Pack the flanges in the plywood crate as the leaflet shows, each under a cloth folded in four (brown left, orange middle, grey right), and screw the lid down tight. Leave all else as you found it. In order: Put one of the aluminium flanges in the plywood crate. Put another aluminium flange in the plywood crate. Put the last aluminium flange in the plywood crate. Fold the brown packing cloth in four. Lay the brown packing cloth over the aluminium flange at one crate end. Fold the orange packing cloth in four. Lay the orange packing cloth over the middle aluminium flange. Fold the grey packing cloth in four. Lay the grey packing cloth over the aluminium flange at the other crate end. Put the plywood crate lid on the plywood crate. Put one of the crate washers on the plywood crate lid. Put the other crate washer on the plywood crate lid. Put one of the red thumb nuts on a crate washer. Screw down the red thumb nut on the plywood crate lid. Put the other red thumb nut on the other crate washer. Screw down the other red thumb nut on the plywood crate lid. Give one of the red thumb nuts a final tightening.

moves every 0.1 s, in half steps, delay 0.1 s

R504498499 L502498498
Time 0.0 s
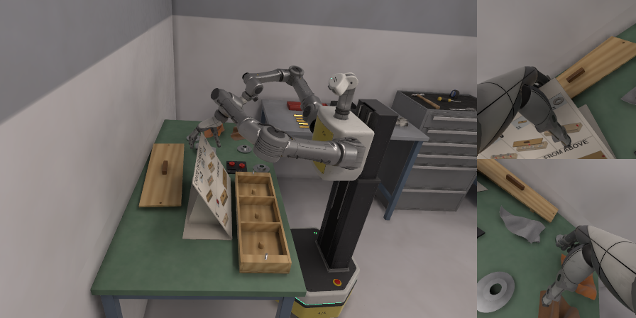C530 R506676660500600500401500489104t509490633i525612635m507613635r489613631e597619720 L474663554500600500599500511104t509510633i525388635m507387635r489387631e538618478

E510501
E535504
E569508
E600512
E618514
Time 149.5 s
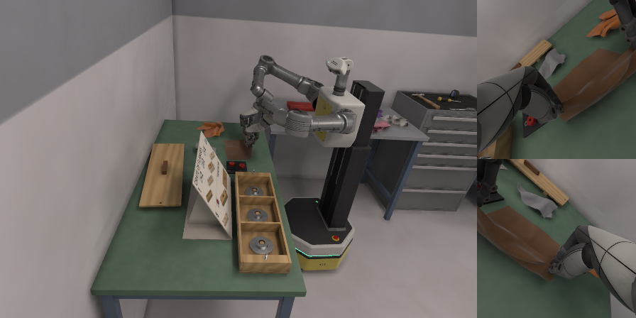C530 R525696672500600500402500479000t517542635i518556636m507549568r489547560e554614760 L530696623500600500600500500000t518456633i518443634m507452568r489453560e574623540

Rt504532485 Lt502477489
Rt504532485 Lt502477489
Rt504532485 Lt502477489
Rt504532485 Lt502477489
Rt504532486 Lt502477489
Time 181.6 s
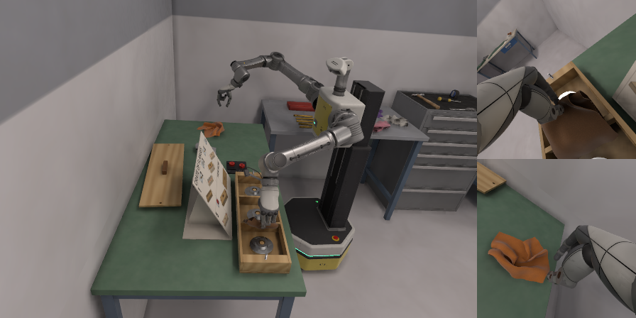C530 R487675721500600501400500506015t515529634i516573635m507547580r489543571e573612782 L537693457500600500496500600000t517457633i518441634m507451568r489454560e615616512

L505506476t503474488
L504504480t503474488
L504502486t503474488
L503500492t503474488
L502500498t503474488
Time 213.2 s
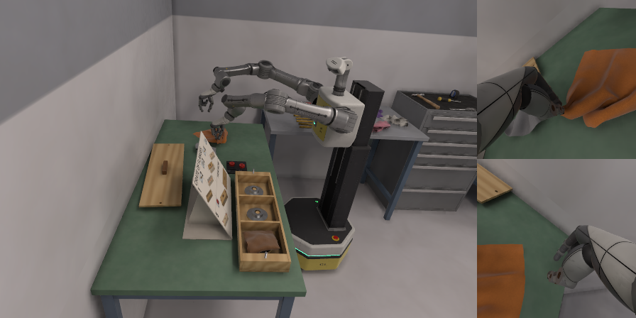C530 R458683711500600500400500493013t515530634i517572635m507547580r489543571e554623764 L482702652500600500600500505000t517458635i518442636m507452568r489453560e555617586

Lt504468486
Lt504468486
Lt504468486
Lt504468486
Lt504468486
Lt504468486
Lt504468486
Lt504468486
Lt504468486
Lt504468486
Lt504468486
Lt504468486
Lt504468486
Lt504468486
Lt504468486
Lt504468486
Lt504468486
Lt504468486
Lt504468486
Lt504468486
Lt504468486
Lt504468486
Lt504468486
Lt504468486
Lt504468486
Lt504468486
Lt504468486
Lt504468486
Lt504468486
Lt504468486
Lt504468486
Lt504468486
Lt504468486
Lt504468486
Lt504468486
Lt504468486
Lt504468486
Lt504468486
Lt504468486
Lt504468486
Lt504468486
Lt504468486
Lt504468486
Lt504468486
Lt504468486
Lt504468486
Lt504468486
Lt504468486
Lt504468486
Lt504468486
Lt504468486
Lt504468486
Lt504468486
Lt504468486
Lt504468486
Lt504468486
Lt504468486
Lt504468486
Lt504468486
Lt504468486
Lt504468486
Lt504468486
R502500494500498502500 Lt504468486
R499504488500496502500 Lt504468486
R495510480500494500500 Lt504468486
R492516471500490500500 Lt504468486
R488522461500486500500 Lt504468486
R483528451500482500500 Lt504468486
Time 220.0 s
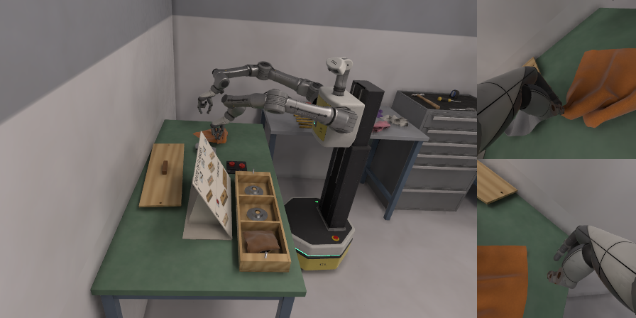C530 R456686706500600500401500487013t515530634i517572635m507547580r489543571e551627760 L482702652500600500600500505000t517458635i518442636m507452568r489453560e555617586

R481532447500480502500 Lt504468486
R481534445500480502500 Lt504468486
R481534447500480502500 Lt504468486
R485538451500480502500 Lt504468486
R491540459500486502500 Lt504468486
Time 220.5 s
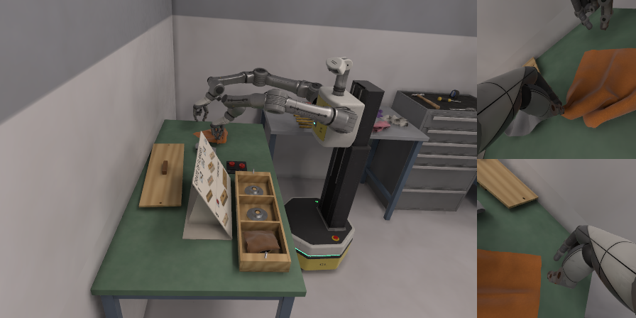C530 R450696693500600500405500469013t515530634i517572635m507547580r489543571e545637749 L482702652500600500600500505000t517458635i518442636m507452568r489453560e555617586

R498540470e486548471 Lt504468486
R501536480500498502500 Lt504468486
R503530488 Lt504468486
R503518492 Lt504468486
Lt504468486
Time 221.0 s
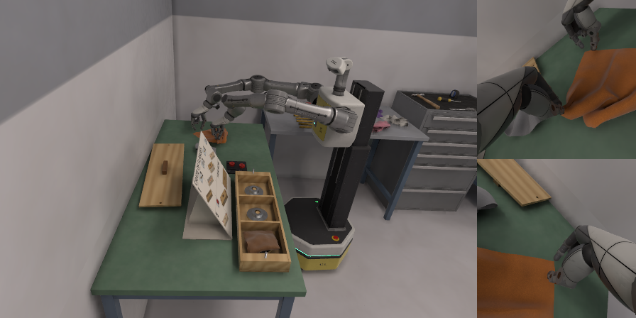C530 R449706687500600500407500464013t515530634i517572635m507547580r489543571e543644745 L482702652500600500600500505000t517458635i518442636m507452568r489453560e555617587

Lt504468486
Lt504468486
Lt504468486
Lt504468486
Lt504468486
Lt504468486
Lt504468486
Lt504468486
Lt504468486
Lt504468486
Lt504468486
Lt504468486
Lt504468486
Lt504468486
Lt504468486
Lt504468486
Lt504468486
Lt504468486
Lt504468486
Lt504468486
R504500500 Lt504468486
R504506500500502500500 Lt504468486
R504512500 Lt504468486
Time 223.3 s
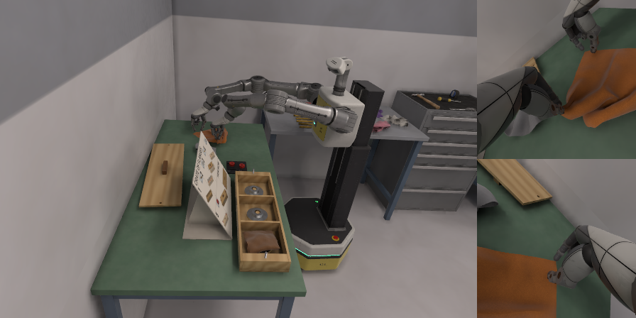C530 R449707687499600500407499464013t515530634i517572635m507547580r489543571e543645746 L482702652500600500600500505000t517457635i517442636m507452568r489453560e555617587

R504512500 Lt504468486
R504510500500502502500 Lt504468486
Lt504468486
Lt504468486
R502498498 Lt504468486
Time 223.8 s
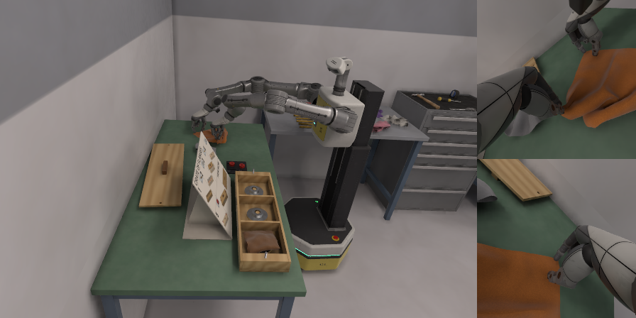C530 R449710687499600500406499466013t515530634i517572635m507547580r489543571e543646746 L482702652500600500600500505000t517457635i517442636m507452568r489453560e555617587

Lt504468486
Lt504468486
Lt504468486
Lt504468486
Lt504468486
Lt504468486
Lt504468486
R504500498 Lt504468486
R504502498 Lt504468486
R504504498 Lt504468486
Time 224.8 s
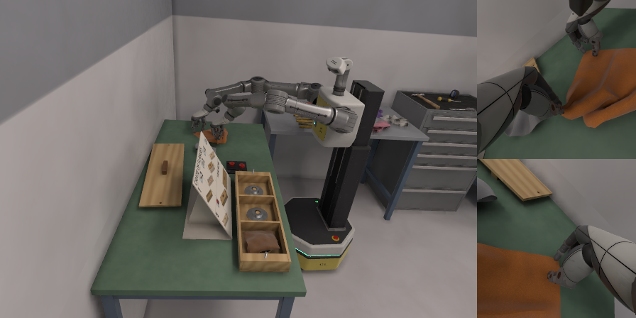C530 R449710687499600500406499466013t515530634i517572635m507547580r489543571e543646746 L482702652500600500600500505000t517457635i517442636m507452568r489453560e555617587

R502506498 Lt504468486
R502508500498500500500 Lt504468486
R504506500 Lt504468486
R504502498500500500500 Lt504468486
Rt500501500 Lt504468486
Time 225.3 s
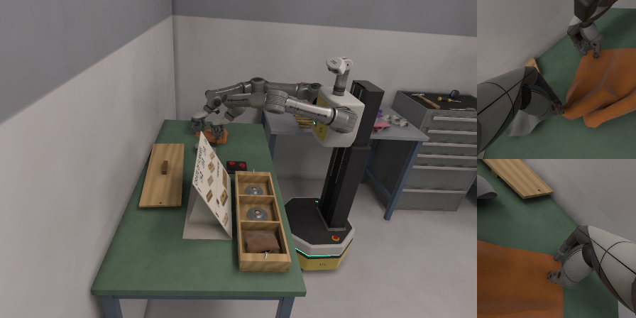C530 R449712687499600499406499466013t515530634i517572635m507547580r489543571e543647746 L482702652500600500600500505000t517457635i517442636m507452568r489453560e555617587

R502500498t500507499i500494499m500500499r500501499 Lt504468486
Rt501514497i502487497m500500496r500500497 Lt504468486
Rt501516496i502485496r500500497 Lt504468486
Rt500510498i501491498m500500497r500500497 Lt504468486
Rt499501500i499500500m500500497r500500497 Lt504468486
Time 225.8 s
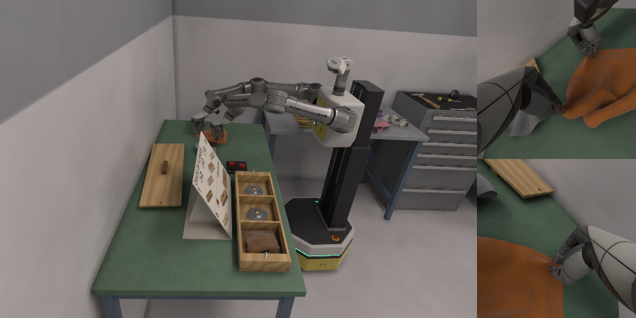C530 R449713687499600499406499466000t518543631i518559632m507547576r489543568e543648745 L482702652500600500600500505000t517457635i517442636m507452568r489453560e555617587

R504496498t499498501i499503501m500500497r500500497 Lt504468486
Rt499497501i499503501m500500497r500500497 Lt504468486
Rt499496502i499504502m500500497r500501498 Lt504469486
R502500498t499495502i499504502m500500499 Lt504469486
R502502498m500500501r500501501 Lt504468486
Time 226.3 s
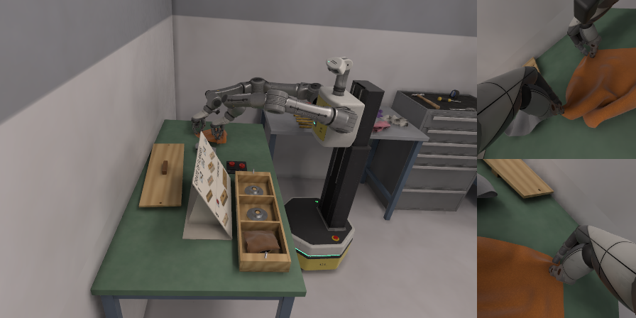C530 R449713687499600499406499466000t517540633i517564634m507547572r489544564e543647745 L482702652500600500600500505000t517457635i517442636m507452568r489453560e555617587

R504506498t499497501m500500503r500500502 Lt504468486
Rm500500504r500500503 Lt504468486
Rr500499503 Lt504469486
Rm499500503 Lt504469486
Rr500500502 Lt504468486
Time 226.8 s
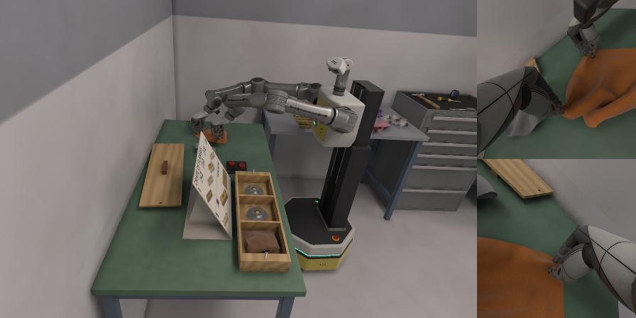C530 R449713687499600499406499466000t517540633i517564635m507547577r489544568e543648745 L482702652500600500600500505000t517457635i517442636m507452568r489453560e554617587

Rt499496501 Lt504468486
Ri500502501m500500501 Lt504468486
Rm500500501r500500501 Lt504469486
Lt504469486
Rm500500501 Lt504469486
Rt500498501i500501500 Lt504468486
Rt500505499i501494498 Lt504468486
Rt501515495i502485494m500500497r500500498 Lt504469486
Rt502523490i504477490r500500497 Lt504469486
Rt502521491i504480491m500500497 Lt504469486
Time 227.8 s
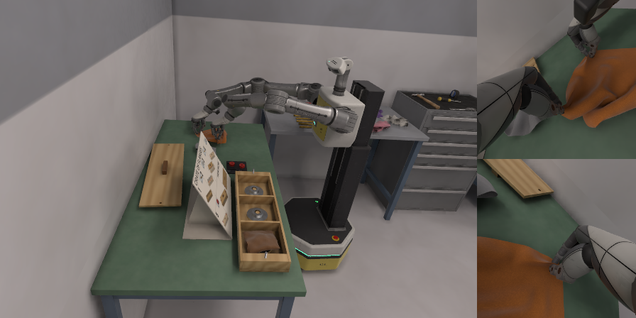C530 R449713687499600499406499466000t518544632i518559633m507547576r489544568e543648745 L482702652500600500600500505000t517457635i517442636m507452568r489453560e554617587

R502506498t502520491m500500497r500500497 Lt504469486
Rt502520491m500500497r500500497 Lt504469486
Rt502521491i504480491m500500497 Lt504469486
R504508500t502521491m500500497r500501497 Lt504469486
Rt502522491m500500497r500501497 Lt504469486
Rt502522490i504479490m500500497 Lt504469486
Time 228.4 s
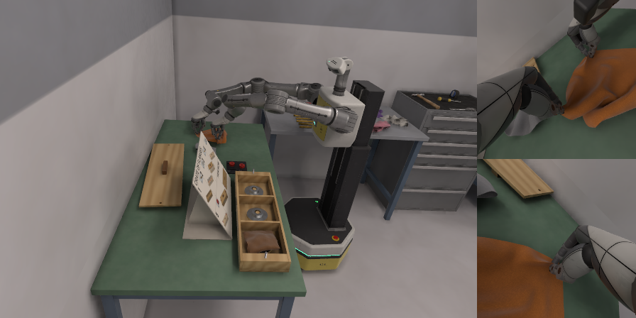C530 R449713687499600499406499466000t518544632i518558633m507547572r489545563e543648745 L482702652500600500600500505000t517457635i517442636m507452568r489453560e554617587

Rt502522490m500501497r500501498 Lt504469486
Rt502522490 Lt504469486
Rt502522490r500501499 Lt504469486
Rt502522490 Lt504469486
Rt502522490 Lt504469486
Rt502522490 Lt504469486
Rt502522490 Lt504469486
Rt502522490 Lt504469486
Rt502522490 Lt504469486
Rt502522490 Lt504469486
R502498498t502522490 Lt504469486
Rt502522490 Lt504469486
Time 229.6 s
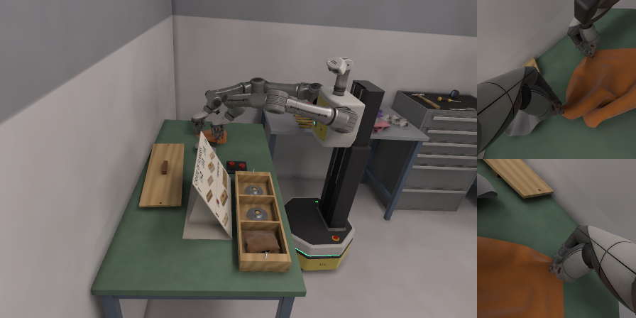C530 R449713687499600499406499466000t518544632i518558633m507548568r489546560e543648745 L482702652500600500600500505000t517457635i517442636m507452568r489453560e554617587

R504496498t502522490 Lt504469486
R508486499t502522490 Lt504469486
R508476497t502522490 Lt504469486
R506468496t502522490 Lt504469486
R506468496t502522490 L502498498t504469486
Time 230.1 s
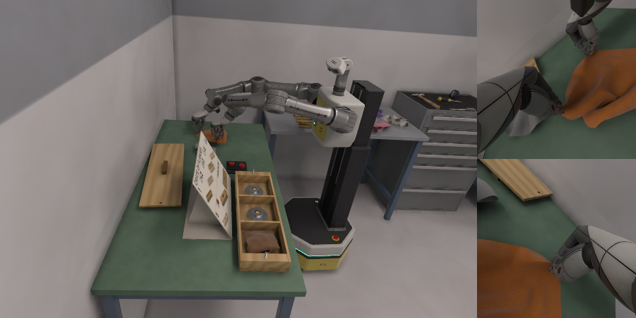C530 R450709687499600499406499466000t518544632i518558633m507548568r489546560e544645746 L482702652500600500600500505000t517457635i517442636m507452568r489453560e555617587

R506472496t502522490 Lt504469486
R506478496t502522490 Lt504469486
R504486498t502522490 Lt504469486
Rt502522490 Lt504469486
Rt502522490 Lt504469486
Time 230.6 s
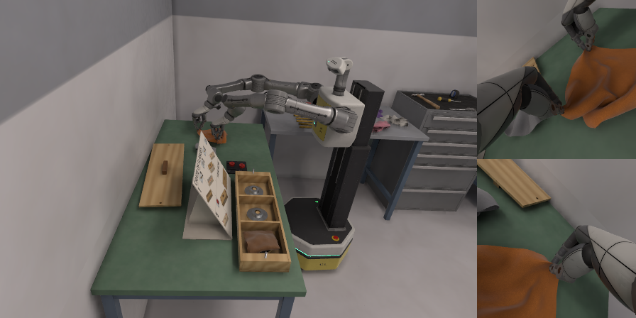C530 R450705686499600499406499466000t518544632i518558633m507548568r489546560e544643747 L482702652500600500600500505000t517457635i517442636m507452568r489453560e555617587

Rt502522490 Lt504469486
R504498498502500500500t502522490 Lt504469486
Rt502522490 Lt504469486
Rt502522490 Lt504469486
Rt502522490 Lt504469486
Rt502522490 Lt504469486
R506492498t502522490 L504494496t504469486
R510486499500502500500t502522490 L506488494500498500500t504469486
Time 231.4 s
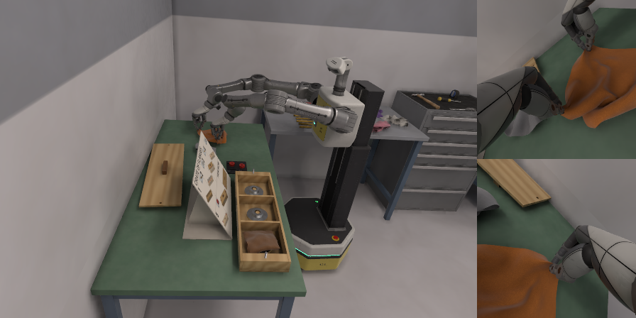C530 R451704686499600500406499466000t518544632i518558633m507548568r489546560e544642747 L482702652500600500600500505000t517457635i517442636m507452568r489453560e555617586

R514478497500504500500t502522490 L506478492t504469486
R518472495500504500500t502522490 L509472491t504469486
R522464495500506500500t502522490 L511466489500498500500t504469486
R526458496500508500500t502522490 L513462487t504469486
R526454496500506500500t502522490 L513458485500496500500t504469486
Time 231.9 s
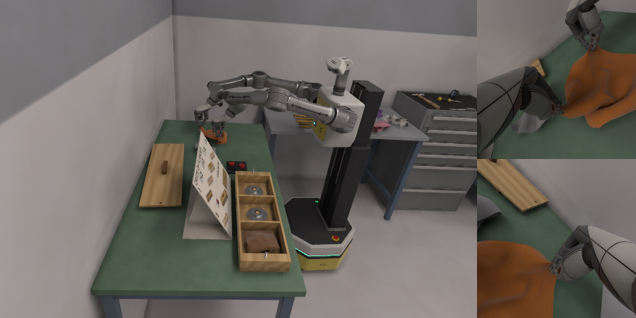C530 R455697686499600500405499470000t518544632i518558633m507548568r489546560e545636750 L484694649500600500600500507000t517457635i517442636m507452568r489453560e557612583

R526454496500506498500t502522490 L515458485t504469486
R528456496502508498500t502522490 L513458485500498500500t504468486
R528456494502508498500t502522490 L511456483500498500500t504468486
R529454492500508498500t502522490 L513458481498496500500t504469486
R529456492500506498500t502522490 L513460479t504469486
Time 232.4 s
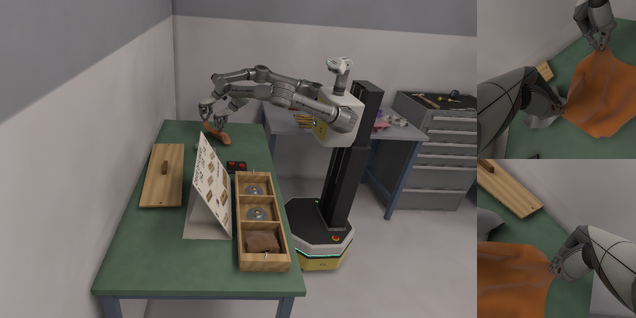C530 R462685684500600500403500477000t518544632i518558633m507548568r489546560e548627753 L487683645500600500600500510000t517457635i517442636m507452568r489453560e560605579

R529458492500506500500t502522490 L511462479t504469486
R529460488502506500500t502522490 L510464475t504468486
R531460482502506498500t502522490 L510464475t504468486
R531462480500506498500t502522490 L510464471500502500500t504469486
R531464480500506500500t502522490 L510466469t504469486
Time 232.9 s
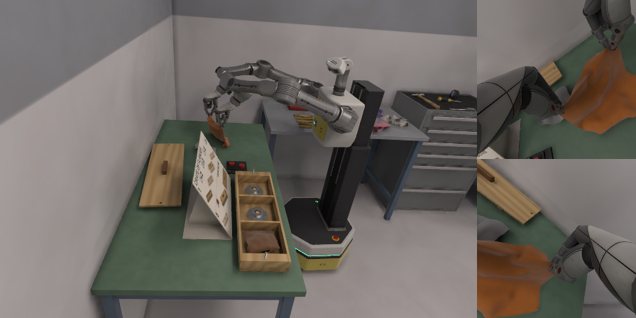C530 R470675681500600500402500483000t518544632i518558633m507548568r489546560e549619754 L489674639500600500600501510000t517457635i517442636m507452568r489453560e564600572

R531466478t502522490 L508468466500504500500t504469486
R532466476500504500500t502522490 L508470466t504469486
R534466474500506500500t502522490 L508470466t504468486
R534466474500506498500t502522490 L508468466500502500500t504468486
R534468474500504498500t502522490 L508468466500504500500t504468486
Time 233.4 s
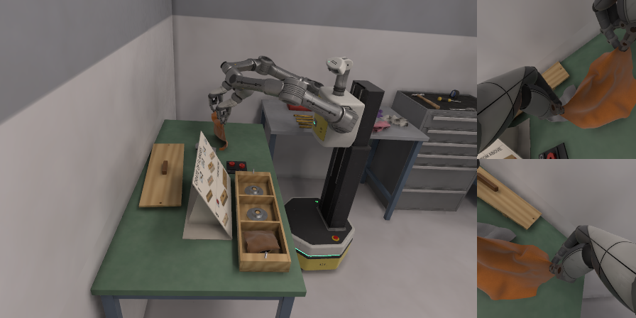C530 R478666675500600500401500488000t518544632i518558633m507548568r489546560e551613752 L490666630499600500600501507000t517457635i517442636m507452568r489453560e569597564

R534468474500504500500t502522490 L508468466t504469486
R532468476502506500500t502522490 L508470466500502498500t504468486
R527470478t502522490 L508472470500502498500t504468486
R525474482500504500500t502522490 L506476474500502500500t504468486
R521480487t502522490 L505482482t504468486e509496491
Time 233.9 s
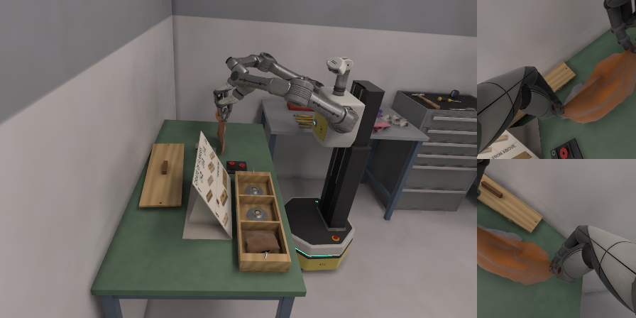C530 R485659669500600501400500492000t518544632i518558633m507548568r489546560e551607749 L492658622500600500600500505000t517457635i517442636m507452568r489453560e574595557

R515486491500502498500t502522490 L505486488500502500500t504468486e506496494
R508492495t502522490 L503492492t504468485
Rt502522490 L502496496t504468485
R502498500t502522490 Lt504468486
Rt502522490 Lt504468486
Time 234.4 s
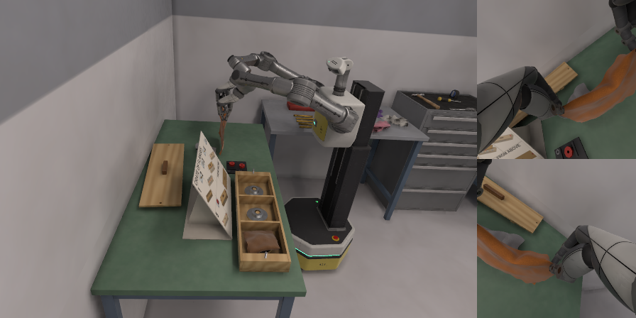C530 R487657667501600501400501493000t518544632i518558633m507548568r489546560e551606748 L492657620500600500600500504000t517457635i517442636m507452568r489453560e575594556

Rt502522490 Lt504468486
Rt502522490 Lt504468485
Rt502522490 Lt504468485
R502498502t502522490 L502500502t504468485
Rt502522490 Lt504468486
